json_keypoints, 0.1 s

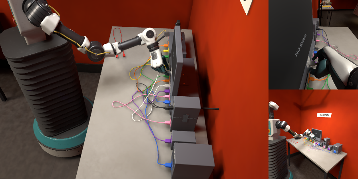R 552 -561 146, 50 -34 -79, -65 -75 -9, 15, tips 10 28 123, 15 71 126, 7 45 66, -10 41 58, -22 41 53. Base. Camera -107 -1358 1089, 33 59 -73, 87 -49 0
{"arm": {"points": [491.2, -520.4, 241.7, 563.0, -548.3, 148.1, 540.1, -574.5, 144.9], "thumb": [10.5, 27.8, 123.4], "index": [14.8, 71.0, 125.5], "middle": [6.7, 44.6, 65.8], "ring": [-10.1, 41.4, 57.7], "little": [-22.3, 41.1, 52.9]}, "base": [0.0, 0.0, 0.000]}

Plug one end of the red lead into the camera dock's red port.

{"arm": {"points": [474.6, -511.7, 252.2, 546.6, -537.1, 157.9, 523.1, -565.1, 154.6], "thumb": [14.5, 24.8, 124.4], "index": [14.8, 69.0, 125.5], "middle": [6.7, 43.6, 72.8], "ring": [-10.4, 40.6, 62.2], "little": [-21.3, 39.1, 57.9]}, "base": [-0.1, 0.0, 0.000]}
